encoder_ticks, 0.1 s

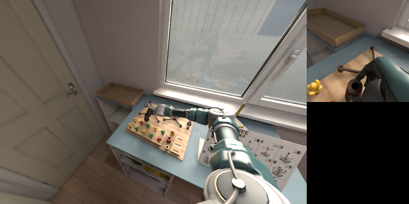R joints 55 57 -78 82 37 -31 93, 651 -289 985, 26 41 -87, 86 -52 1, 18, tips 15 22 124, 16 67 125, 6 44 71, -10 40 63, -21 39 57. Torso joints 882. Base. Head -30 40. Camera 129 -48 1613, 66 -38 -65, -50 -87 0
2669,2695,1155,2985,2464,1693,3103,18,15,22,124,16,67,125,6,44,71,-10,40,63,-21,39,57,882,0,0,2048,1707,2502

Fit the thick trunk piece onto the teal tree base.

2646,2769,1201,3082,2415,1603,3206,3,17,41,120,18,49,120,6,44,69,-10,40,61,-20,39,56,882,0,0,2048,1707,2502
